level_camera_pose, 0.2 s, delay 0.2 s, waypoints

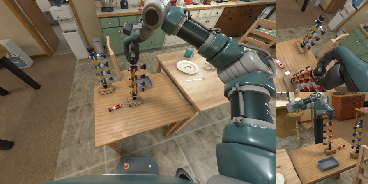R -30 261 421, 0 100 -1, -72 1 70, 26, tips 15 23 125, 24 63 126, 6 65 126, -10 40 66, -22 39 59. Base. Head 0 51. Camera 654, 0 78 62, 100 0 0
R492565355500600499428501570026t500500500i500500500m500500500r500500500l500500500 B500500500 E500500

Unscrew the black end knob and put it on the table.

R492565355501600499428501569008t501514497i499495498m500494497r500500497l501500497 E497499
